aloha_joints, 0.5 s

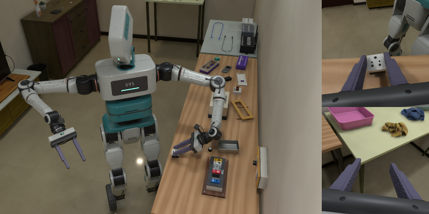R joints 85 103 -92 131 -108 28 17, 476 -348 235, 79 29 -54, 35 -94 0, 70. L joints 80 60 -114 87 -32 68 -114, 365 198 54, -33 -75 -57, -92 40 0, 41. Torso joints 377. Base. Camera 1629 -242 1339, -78 22 -59, 28 96 -2
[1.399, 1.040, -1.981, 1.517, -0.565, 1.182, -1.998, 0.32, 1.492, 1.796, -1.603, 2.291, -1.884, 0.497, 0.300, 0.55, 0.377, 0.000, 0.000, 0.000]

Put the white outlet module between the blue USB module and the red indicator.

[1.573, 1.299, -1.974, 1.685, -0.577, 1.095, -1.738, 0.25, 1.492, 1.797, -1.603, 2.291, -1.884, 0.497, 0.300, 0.55, 0.377, 0.000, 0.000, 0.000]
